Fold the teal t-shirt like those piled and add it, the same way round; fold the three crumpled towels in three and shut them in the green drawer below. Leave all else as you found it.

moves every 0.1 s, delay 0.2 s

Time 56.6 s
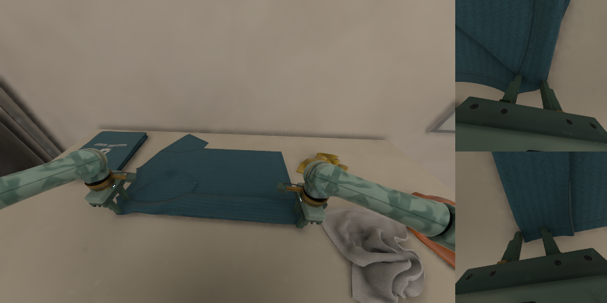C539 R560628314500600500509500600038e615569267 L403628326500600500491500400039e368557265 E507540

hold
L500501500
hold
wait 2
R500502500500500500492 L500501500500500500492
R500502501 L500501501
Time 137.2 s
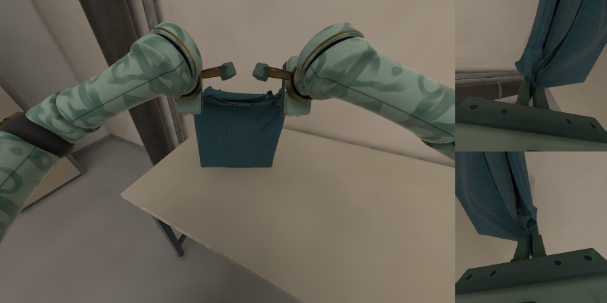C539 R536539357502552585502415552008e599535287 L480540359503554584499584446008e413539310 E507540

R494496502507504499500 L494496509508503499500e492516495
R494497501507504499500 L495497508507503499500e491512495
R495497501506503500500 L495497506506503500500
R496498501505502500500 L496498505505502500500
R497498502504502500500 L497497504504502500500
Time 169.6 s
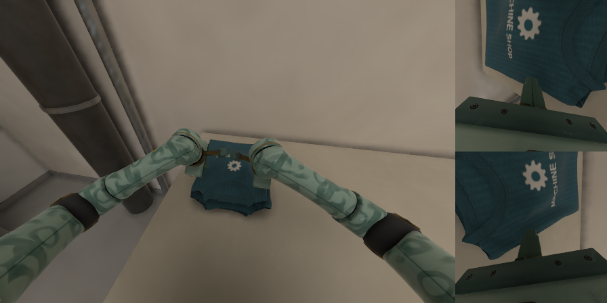C539 R529603345511585552517447583000e582582283 L479604355511585552483553417000e412582297 E507540

R500510524496499501500 L507509522496500501500
R501510522496499501500 L507511520497500501500
R501509517497500501500 L505510515498500500500
R501506511 L503506510498500500500
R500503505500500500500 L501503505
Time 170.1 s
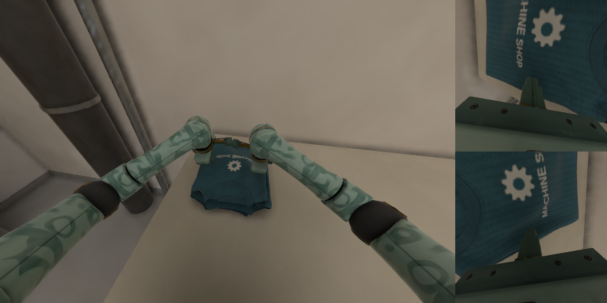C539 R529607359510589544518455587000e576578287 L483608368509589544482545412000e423579302 E507540

hold
hold
L500499499
R500500499
R500502499 L500501499
R500503499 L500504499
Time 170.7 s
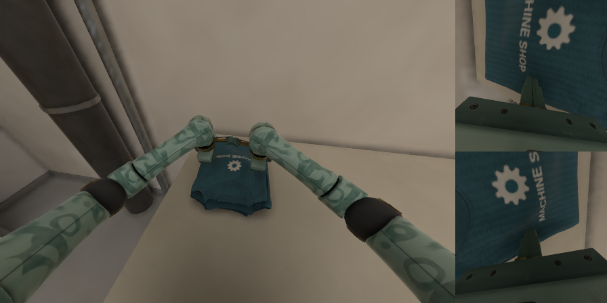C539 R529609362509590543518456588000e574577288 L484610371509590542482543412000e425579303 E507540

R500504500 L500505500
R500504500 L500504500
R500504499 L500504500
R500504499 L500504499
R500504499 L500504499
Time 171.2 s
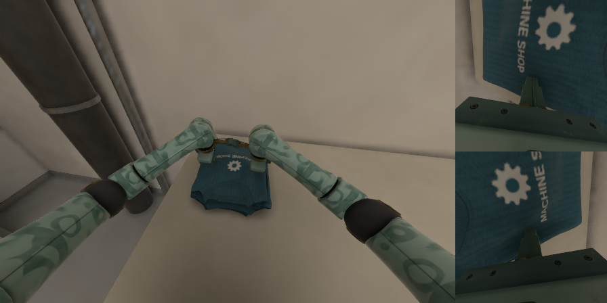C539 R529611362509590543518456588000e574578288 L484612371509590542482543412000e425579303 E507540

R500504500 L500504500
R500504500 L500504500
R500504499 L500504499
R500504499 L500504499
R500505499 L500505499
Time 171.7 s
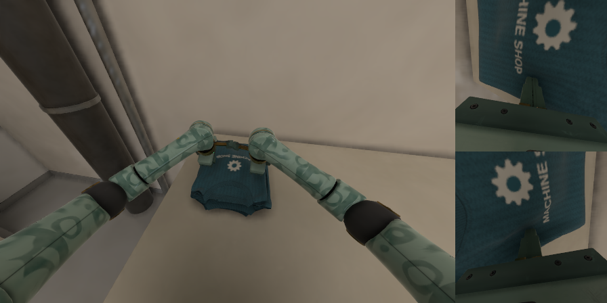C539 R529614362509590543518456588000e574579287 L484615371509590542482543412000e425580302 E507540

R500505499 L500505499
R500504500 L500505500
R500505500 L500506500
R500500500 L500499500
R500499500 L500499500
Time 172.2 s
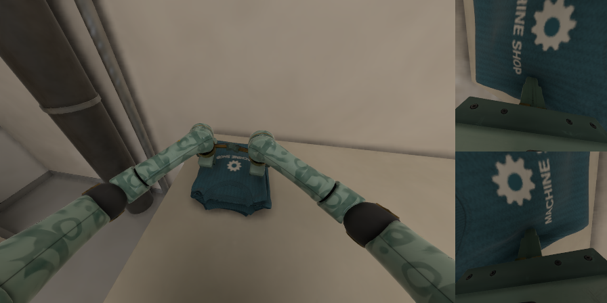C539 R529616362509590543518456588000e574580287 L484617371509590543482544412000e425581302 E507540

hold
hold
hold
hold
R500501499 L500501499
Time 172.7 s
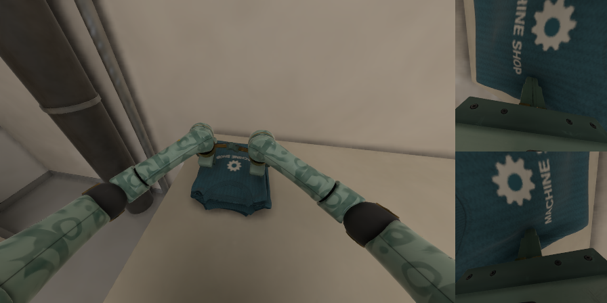C539 R529615362509590543518456588000e574580287 L484616371509590543482543412000e425581302 E507540

hold
R500502500 L500502500
R500503500 L500503500
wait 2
R500503501 L500503501
R501503502 L501503502
R501502504 L501502504
R501503505 L501503505
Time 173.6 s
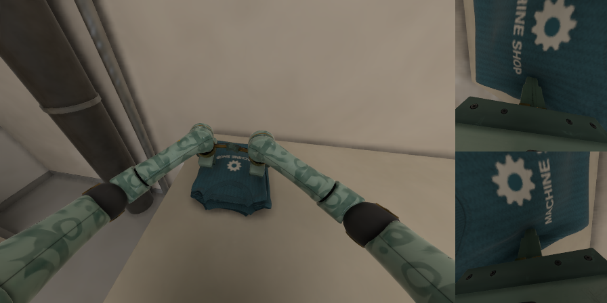C539 R529616362509590543518456588000e574580287 L484617372509590543482544412000e425581302 E507540

R502503506 L501503506
R502502507 L501502507
R502503508 L501503508
R502503508 L501503508
R502502507 L501502507
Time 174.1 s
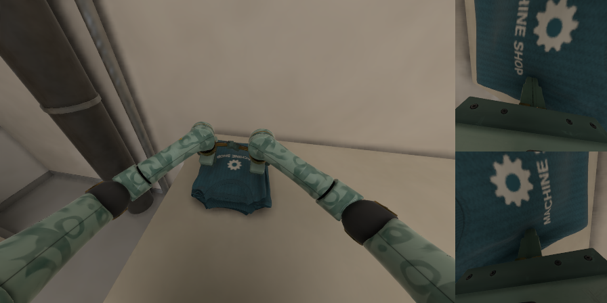C539 R530616365509590543518456588000e573579288 L485617374509590542482543412000e427580303 E507540

R501503506 L501502506
hold
hold
hold
hold
hold
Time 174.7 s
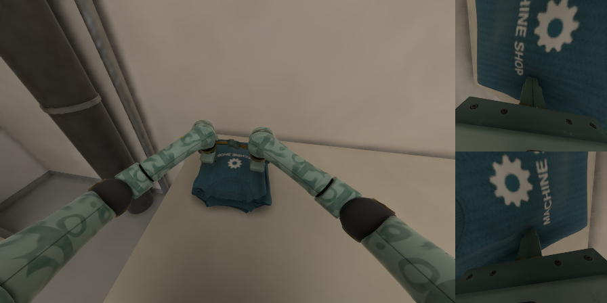C539 R530616367509590543518456588000e572578289 L485617376509590542482543412000e429579304 E507540

R501503503 L500503503
R502503505 L500503505
R502503507 L501503507
R502503508 L501503508
R502503509 L501503509
R502503510 L502503510
R502504510 L502503510
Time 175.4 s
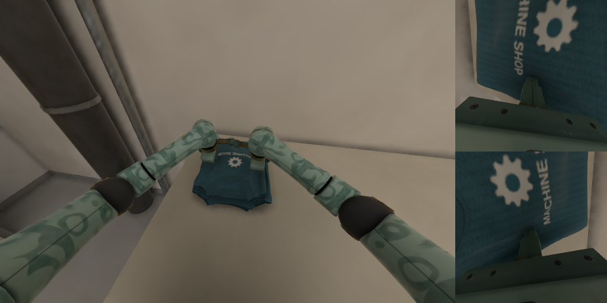C539 R531616369509590543518456588000e571577290 L486617378509590542482543412000e430579305 E507540

R503504510 L502504510
R503504509 L501504510
R502504509 L501504509
R502504508 L501504508
R502504506 L501504506
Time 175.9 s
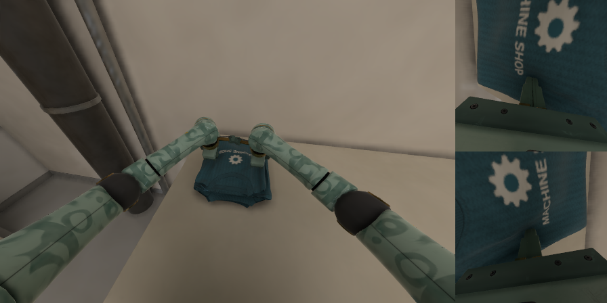C539 R532616373509590543518456588000e569574291 L487617382509590542482543412000e434576306 E507540

hold
R501504502 L500504502
hold
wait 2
R502504504 L500504504
R502505507 L501504506
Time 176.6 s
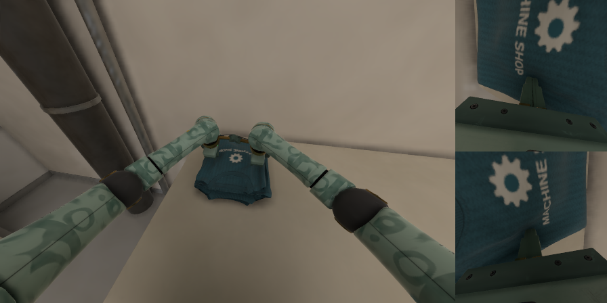C539 R532616375509590543518456588000e568573292 L487617385509590542482543412000e436575307 E507540

R502505509 L502505508
R503505509 L501505509
R503506509 L501505510
R503506510 L502505511
R503506511 L502505510
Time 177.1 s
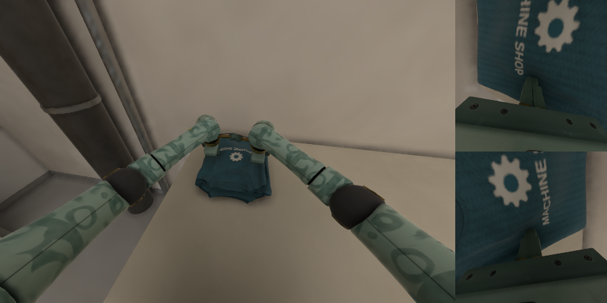C539 R533616378509590543518456588000e566572293 L488617388509590542482543412000e438574308 E507540

R503506511 L501506510
R502507509 L501506509
R502507507 L501506507
L500506505
L500506504
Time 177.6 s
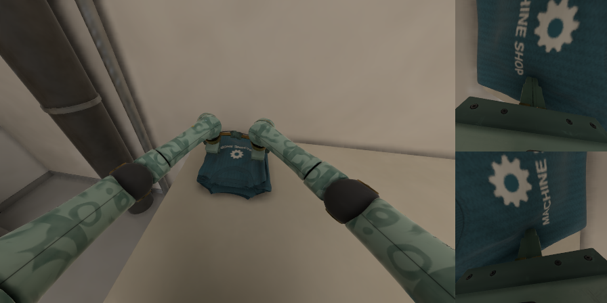C539 R534616382509590543518456588000e562569295 L489617392509590542482543412000e443571309 E507540

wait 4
R501506502 L500505502
R501505502 L500504502
L500504502
R501504501 L500503501
R501504499 L499503499
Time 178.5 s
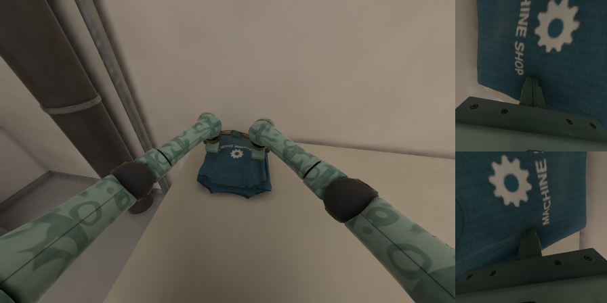C539 R534616383509590543518456588000e562568295 L489617392509590542482543412000e443570309 E507540

R500504497 L499504498
R500504495 L499503496
R499504494 L498503494
R499504493 L498503493
R499504493 L498503494
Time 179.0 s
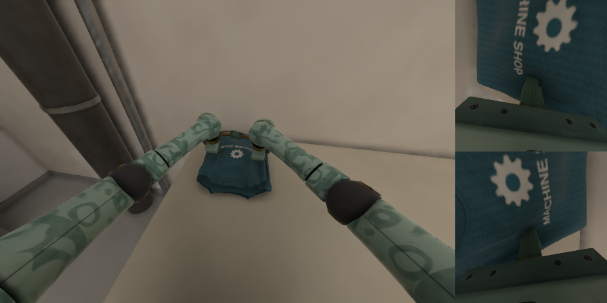C539 R533616381509590544518455588000e563569294 L488617391509590543482544412000e442571308 E507540

L499504496
hold
hold
L499503498
hold
hold
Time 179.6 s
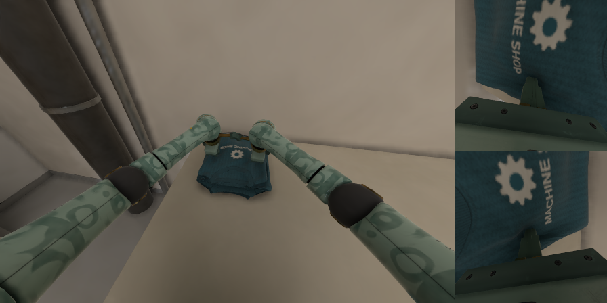C539 R533616379509589544518455587000e565571293 L488617389509590543482544412000e439573308 E507540

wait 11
R500503498 L499502499
R500502498
hold
L500501499
hold
L499502499
hold
hold
hold
hold
hold
R499502497 L499502497
R499502495 L499502495
R499502494 L498502494
R499502494 L499502494
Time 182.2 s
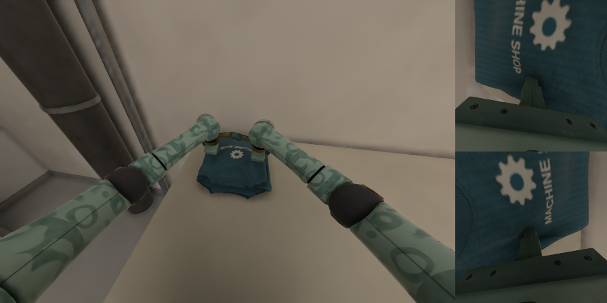C539 R533615379509589544518455588000e565571293 L488617388509590543482544412000e439573307 E507540

R499502494 L499502495
R499502494 L498502495
R499502494 L498502495
R498502494 L498502495
R499502496 L499502496
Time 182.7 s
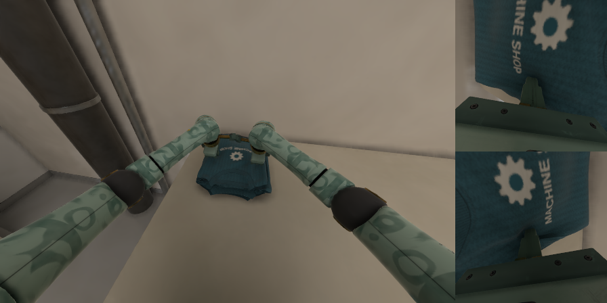C539 R533615376509589544518455588000e567573292 L487617386509590543482544412000e437575307 E507540

hold
hold
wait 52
R500499499 L500499499
R500496499 L500496499
R500492499 L500492499
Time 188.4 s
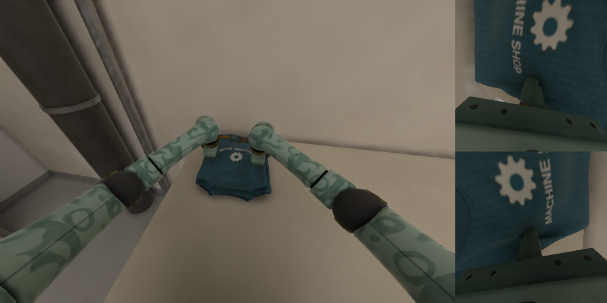C539 R532616375509590543518456588000e567574291 L487617385509590543482544412000e436575306 E507540

R500487500 L499488499
R500484500 L500484500
R500484499 L500483500
R500490499 L500489499
R500496500
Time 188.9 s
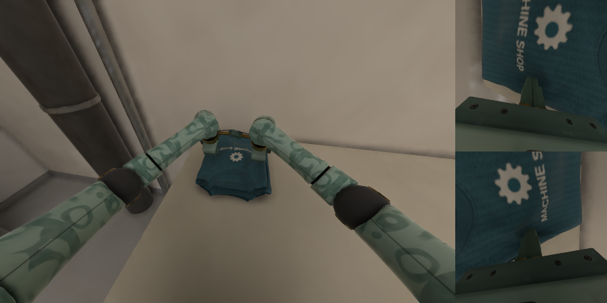C539 R532611375509590543518456588000e568572292 L487612385509590542482543412000e435574307 E507540

hold
L500500500
R500498499500500500540 L500498500500500500540
R500492499499500500500 L500491499
R501485498498500501500 L500485498499500500500
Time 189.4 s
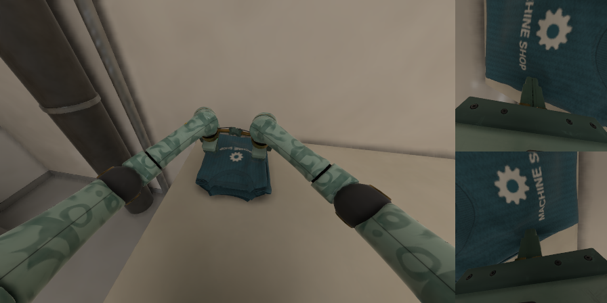C539 R532608375509590543518456588000e568571292 L487609384509590542482543412000e435573307 E507540

R502483493496500501500 L497482494496500501500
R505483487495500501500 L495482489494500501500
R509483480494500501500 L491482484494500501500
R512484474493500501500e519497498 L488482479493500502500
R514485469492500501500 L486483475493500502500
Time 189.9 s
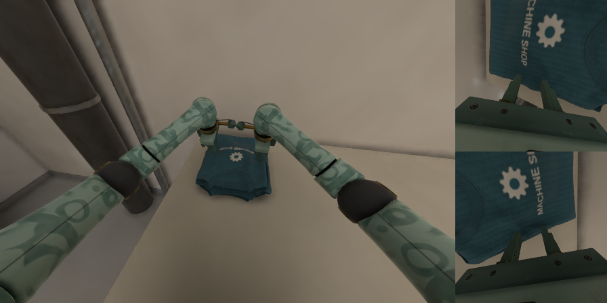C539 R534600371508592537519462590040e569568293 L485601381508593537482538409040e435569309 E507540

R516486465492500502500 L486484472493500501500
R517488463492500502500 L485487470493500501500
R518490463492500501500 L485490469492500502500
R518494465492500501500 L486494470492501502500
R519497467492500501500 L487497471493501502500
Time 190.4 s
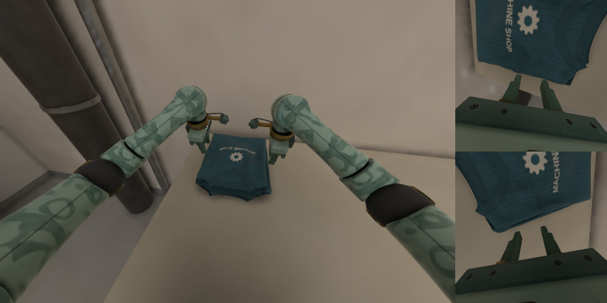C539 R542593354505597525520474595040e582568290 L478593367505596526481526405040e426568308 E507540

R519499468493500501500 L488499471493500501500
R519500469493500501500 L490500471493499501500
R520500469493500501500 L490500470494500501500
R521500469494500501500 L490500470494500501500
R522500469494500501500e526496481 L490500469494500501500
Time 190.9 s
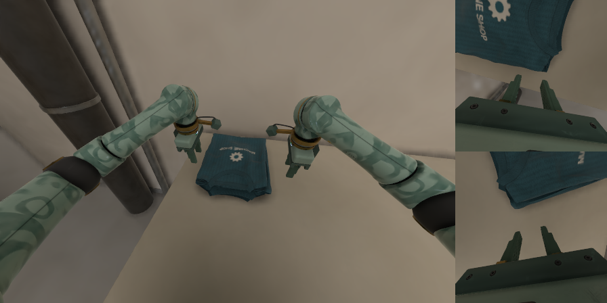C539 R552592337503599514520486597040e599564284 L471592352503599514480515403040e415564307 E507540

R523500469494500501500e525497480 L490500468494500501500
R522500471494500501500 L491500470494500501500
R521500474494500501500 L492500472494500501500
R518500478495500501500 L494500476495500501500
R515500481496500501500 L495500479496500501500
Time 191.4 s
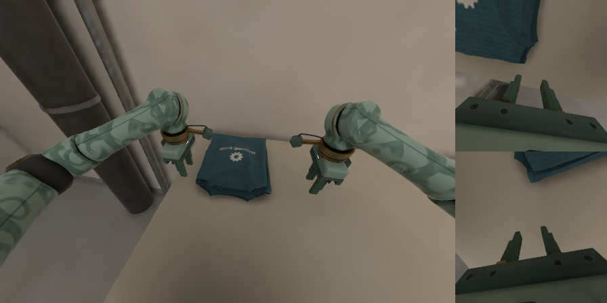C539 R564591321501600505520495598040e613561274 L466591336501600505480505402040e404559304 E507540

R512500485 L496500484497500501500
R509500489498500500500 L497500489498500500500
L498500494
L499500498499500500500
R500499500
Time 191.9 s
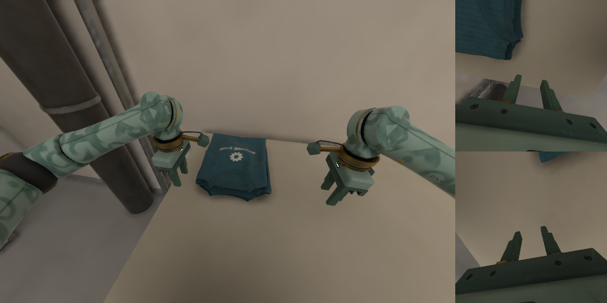C539 R570592313500600499520501598040e620559266 L464592328500600500479500402040e399556302 E507540

hold
hold
hold
hold
B500497500
B499493500
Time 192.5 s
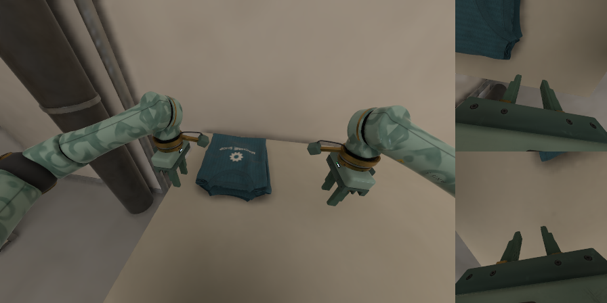C539 R570591313500600499520501598040e620558266 L463592328500600499479499402040e399556302 E507540

B498490499
B498487499
B498484499
B497481499
B497478499
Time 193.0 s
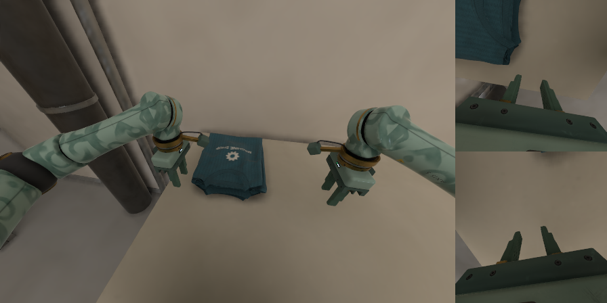C539 R570591313500600499520501598040e620558266 L464592328500600499479499402040e398556302 E507540

B496475499
B496472498
B495469498
B495466498
B495463498
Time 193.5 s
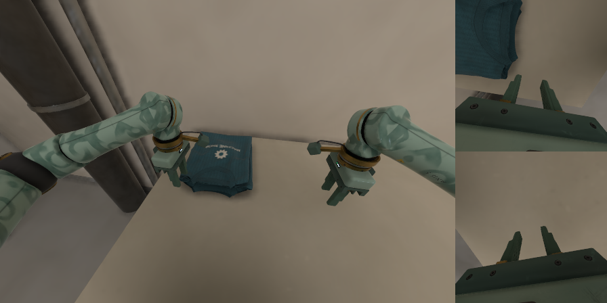C539 R571591313500600499520501598040e619558266 L464592328500600499479499402040e397556302 E507540

B494460498
B494458498
B494456498
B493454497
B492452497
